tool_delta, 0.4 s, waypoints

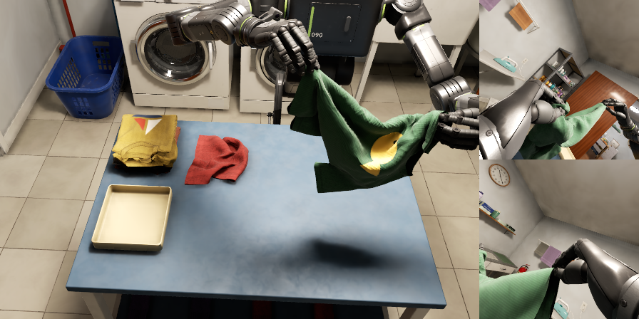R 147 509 734, 57 47 -68, 32 -88 -34, 0, tips 15 42 125, 22 53 126, 5 52 126, -12 47 121, -28 49 109. L 438 625 716, -99 -6 11, 9 27 96, 0, tips 14 -45 124, 22 -53 126, 3 -50 126, -13 -48 122, -28 -48 109. Base. Camera 1034, 1 73 69, 100 -2 0

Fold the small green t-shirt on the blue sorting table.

R488463501504502500500t507546470i497471485m499486492r500500500l500501500 L530491518491476520500t508456470i495530484m503514492r500500500l500500500 B500500500
